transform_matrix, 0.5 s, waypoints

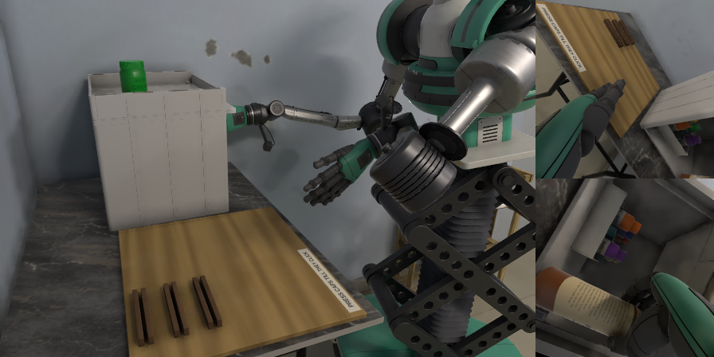R 630 -279 850, 92 -36 -17, 37 93 6, 45, tips 15 14 125, 21 73 125, 4 75 125, -12 74 122, -27 75 109. L 352 -4 835, 80 -56 -24, -42 -79 44, 30, tips 56 -104 75, 27 -144 97, 4 -153 102, -17 -144 98, -40 -123 85. Base. Camera 528 879 1146, -8 -93 -37, -100 8 1
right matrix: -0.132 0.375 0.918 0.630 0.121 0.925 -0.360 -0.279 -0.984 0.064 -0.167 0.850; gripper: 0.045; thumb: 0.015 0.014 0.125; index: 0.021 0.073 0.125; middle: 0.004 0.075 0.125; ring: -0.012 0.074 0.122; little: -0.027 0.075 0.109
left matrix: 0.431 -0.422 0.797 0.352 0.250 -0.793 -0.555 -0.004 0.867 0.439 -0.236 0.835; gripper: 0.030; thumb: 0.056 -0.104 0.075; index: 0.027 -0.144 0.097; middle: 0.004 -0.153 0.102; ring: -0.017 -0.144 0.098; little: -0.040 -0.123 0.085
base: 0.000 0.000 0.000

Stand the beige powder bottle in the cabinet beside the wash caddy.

right matrix: -0.133 0.373 0.918 0.709 0.121 0.926 -0.358 -0.254 -0.984 0.063 -0.168 0.850; gripper: 0.031; thumb: 0.014 0.051 0.115; index: 0.020 0.054 0.121; middle: 0.004 0.066 0.123; ring: -0.012 0.068 0.121; little: -0.027 0.072 0.109
left matrix: 0.431 -0.423 0.797 0.352 0.250 -0.793 -0.556 -0.004 0.867 0.439 -0.236 0.836
